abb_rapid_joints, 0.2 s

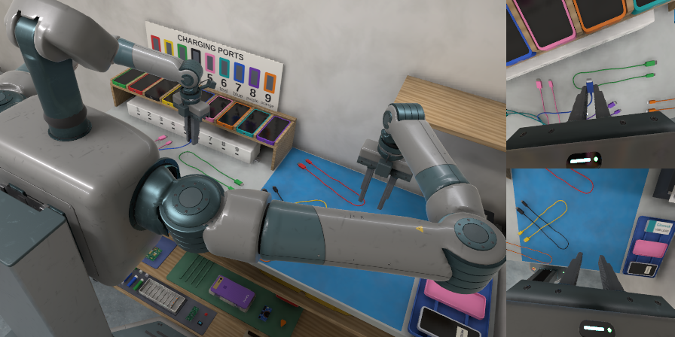R joints 105 76 -102 110 94 -91 34, 502 -491 1098, 0 0 -100, -1 -100 0, 40. L joints 87 32 -102 100 85 -78 57, 602 149 955, -1 1 -100, -20 -98 -1, 15. Torso joints 806. Base. Camera -280 -501 1839, 66 31 -68, 47 -88 6
T_ROB_R: MoveAbsJ [104.9,76.3,-101.7,110.4,94.0,-91.4,34.2], vmax, fine, tool0;
T_ROB_R: g_MoveTo 39.9;
T_ROB_L: MoveAbsJ [86.9,32.2,-102.0,99.7,85.1,-77.6,57.0], vmax, fine, tool0;
T_ROB_L: g_MoveTo 14.9;
Set_torso [806.2];
Set_base [0.0,0.0,0.0];

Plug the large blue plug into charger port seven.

T_ROB_R: MoveAbsJ [104.9,76.3,-101.7,110.4,94.1,-91.5,34.2], vmax, fine, tool0;
T_ROB_L: MoveAbsJ [84.0,28.0,-102.2,89.6,84.6,-75.0,62.5], vmax, fine, tool0;
T_ROB_L: g_MoveTo 0.0;
Set_base [0.1,0.0,0.0];
